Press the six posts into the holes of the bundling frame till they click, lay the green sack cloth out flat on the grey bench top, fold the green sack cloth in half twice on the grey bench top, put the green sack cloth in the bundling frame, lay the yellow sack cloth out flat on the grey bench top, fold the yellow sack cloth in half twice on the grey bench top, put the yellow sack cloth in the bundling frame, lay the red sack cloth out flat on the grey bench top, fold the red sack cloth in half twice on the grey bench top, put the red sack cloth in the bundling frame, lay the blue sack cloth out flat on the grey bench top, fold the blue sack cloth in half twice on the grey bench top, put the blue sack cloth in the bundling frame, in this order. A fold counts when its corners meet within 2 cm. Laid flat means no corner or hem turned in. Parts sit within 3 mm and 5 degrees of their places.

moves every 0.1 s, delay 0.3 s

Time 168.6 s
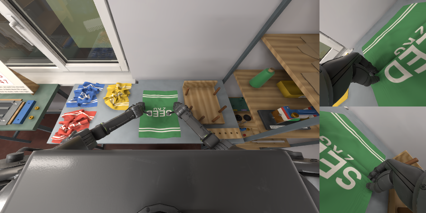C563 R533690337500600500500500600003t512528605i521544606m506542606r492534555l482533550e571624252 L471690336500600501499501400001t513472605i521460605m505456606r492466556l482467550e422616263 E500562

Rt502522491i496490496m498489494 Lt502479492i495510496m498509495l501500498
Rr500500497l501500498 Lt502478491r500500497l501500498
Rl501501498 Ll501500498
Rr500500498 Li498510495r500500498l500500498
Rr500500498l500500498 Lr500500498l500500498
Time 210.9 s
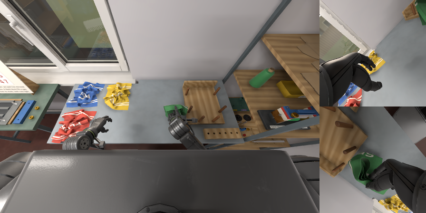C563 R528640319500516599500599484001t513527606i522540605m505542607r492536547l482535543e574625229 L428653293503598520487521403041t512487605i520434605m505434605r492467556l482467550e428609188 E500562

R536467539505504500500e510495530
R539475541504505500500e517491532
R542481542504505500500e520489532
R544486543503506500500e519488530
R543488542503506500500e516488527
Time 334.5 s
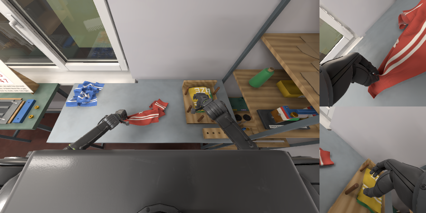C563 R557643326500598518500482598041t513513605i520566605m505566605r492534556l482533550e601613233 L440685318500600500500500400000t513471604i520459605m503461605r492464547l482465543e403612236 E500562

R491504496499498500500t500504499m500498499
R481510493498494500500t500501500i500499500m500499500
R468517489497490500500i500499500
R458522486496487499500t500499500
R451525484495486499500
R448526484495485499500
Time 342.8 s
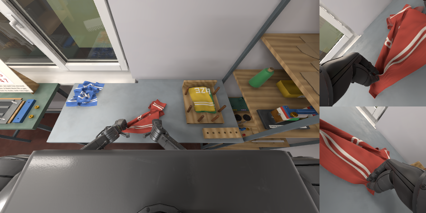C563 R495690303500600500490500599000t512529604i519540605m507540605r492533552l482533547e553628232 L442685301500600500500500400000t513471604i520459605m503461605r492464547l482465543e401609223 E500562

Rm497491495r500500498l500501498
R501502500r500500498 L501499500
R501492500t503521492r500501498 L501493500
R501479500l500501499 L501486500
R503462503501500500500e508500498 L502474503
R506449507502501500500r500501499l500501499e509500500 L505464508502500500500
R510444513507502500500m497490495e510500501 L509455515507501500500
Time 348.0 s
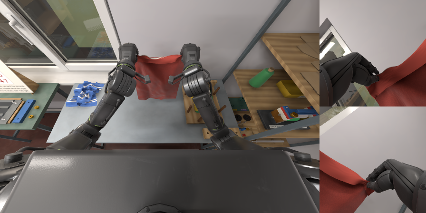C563 R529579350500562579500421562000t512529605i520539605m507541606r491536547l482535543e572619263 L476579351501562578500578438000t513471605i520459605m503462605r492464547l482465543e425615267 E500562

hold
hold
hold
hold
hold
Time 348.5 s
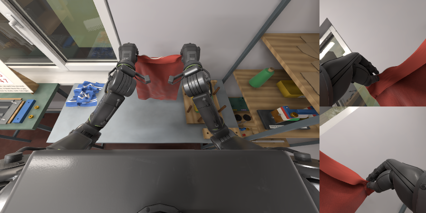C563 R529579350500562579500421562000t512529605i520539605m507541606r491536547l482535543e572619263 L476579351501562578500578438000t513471605i520459605m503462605r492464547l482465543e425615267 E500562

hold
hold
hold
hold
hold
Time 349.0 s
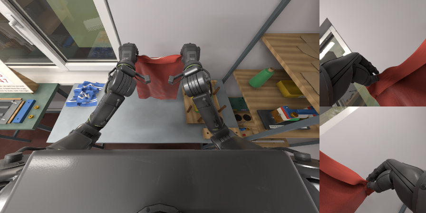C563 R529579350500562579500421562000t512529605i520539605m507541606r491536547l482535543e572619263 L476579351501562578500578438000t513471605i520459605m503462605r492464547l482465543e425615267 E500562

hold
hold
R500502512e501496508 L500502512
R500505527e499493515 L500505527
R500508545499500500500e497489523 L500508545499499500500
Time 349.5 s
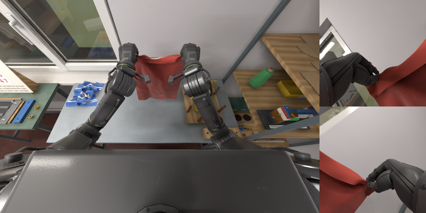C563 R529579350500562579500421562000t512529605i520539605m507541606r491536547l482535543e572619263 L476579351501562578500578438000t513471605i520459605m503462605r492464547l482465543e425615267 E500562

R500510557e493486529 L500510558
R501511564e490483532 L500511565
R501512567499500501500e488481534 L499512567499500500500
R500513566499500501500e491476536 L499513566
R500517559498500500500e495475534 L499517560499500500500
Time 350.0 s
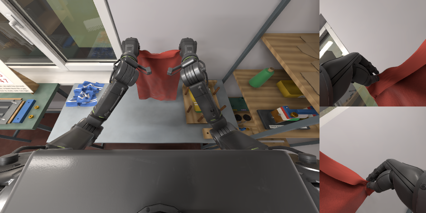C563 R528582366500563578500422563000t512529605i520539605m507541606r491536547l482535543e571616270 L476582366500563578500578437000t513471605i520459605m503462605r492464547l482465543e428613272 E500562

R500526529497500500500e501488514 L500526530497500500500
R501535495496500500500e503507490 L500536494496500500500
R500540463495500500500e504524467 L500540463495500500500
R499539446495500500500 L500539446495500500500
R499539441496500500500 L500539441496500500500e486525456
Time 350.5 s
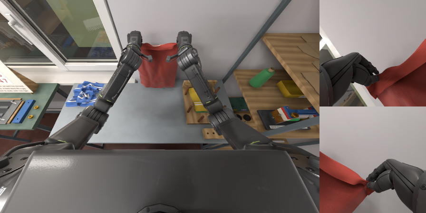C563 R528592386500566575500425566000t512529605i520539605m507541606r491536547l482535543e569609279 L476592387500566575500575434000t513471605i520459605m503462605r492464547l482465543e434607280 E500562

R500541443495500500500 L500541442495500500500
R500544446493500500500 L500544445493500500500
R500546447490500500500 L500546447490500500500
R500547447488500500500e510512455 L500547448488500500500
R500547447489500500500e509509455 L500547447488500500500
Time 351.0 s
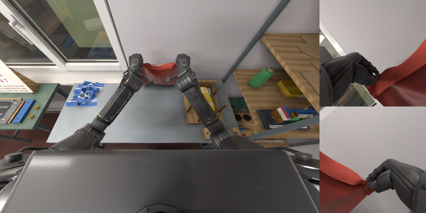C563 R528609365500571571500429571000t512529605i520539605m507541606r491536547l482535543e572620261 L476609365500571571500571429000t513471605i520459605m503462605r492464547l482465543e428618263 E500562

R500547447489500500500e509506455 L500547447489500500500
R500548448489500500500e507504454 L500548448490500500500
R499548448489500500500e506502455 L500548448490499500500
R500548448489500500500e505500455 L500548448489499500500
R500548448489500500500e505498457 L501548448489500500500e493499462
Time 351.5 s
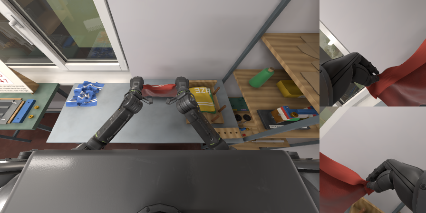C563 R528629343500581559500441581000t512529605i520539605m507541606r491536547l482535543e576624241 L476629344500581559500559419000t513471605i520459605m503461605r492464547l482465543e425622245 E500562

R500548448489500500500e504497459 L501547449488500500500
R499547449488500500500e504495462 L501547448488500501500
R499547448488500500500e503494464 L500547448488500501500
R500546448488500500500e503492465 L500546447488500500500
R500546447488500500500e502491466 L500545447488500500500
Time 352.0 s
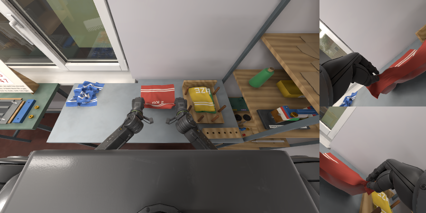C563 R528650322499589545500455589000t512529605i520539605m507541606r491536547l482535543e578624223 L476650322500589545500545411000t513471605i520459605m503461605r492464547l482465543e422622228 E500562

R500545447487500499500e502490469 L500545447487500500500i497509496
R500544446487500500500e501490472 L500544447486500500500
R500543445486500500500e501490474 L500543445486500500500
R500541444488500500500e500489473 L500541444488500500500
R500536442491500500500e499487470 L500536442492500500500
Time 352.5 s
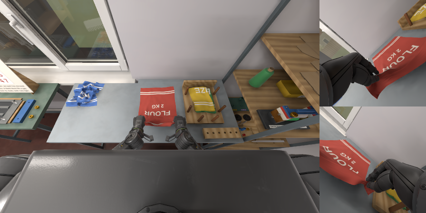C563 R528668302500595531500469595000t512529605i520539605m507541606r491536547l482535543e579621212 L476667302500595531500531405000t513471604i519458605m503461605r492464547l482465543e421620217 E500562

R499530441e497485467 L501530442
R500523448e497485470 L501523448498500500500
R500516458e497487476 L501516458
R500509474e498492486 L500509474
hold
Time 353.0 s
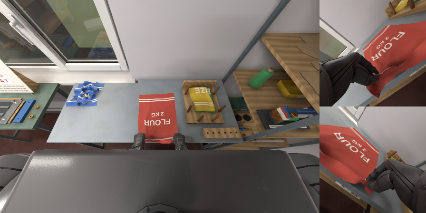C563 R528683278499598518500482598000t512529605i520539605m507541606r491536547l482535543e579616199 L476683278500598518500518402000t513471604i519458605m503461605r492464547l482465543e421616205 E500562

R499502497
L500501500
hold
hold
hold
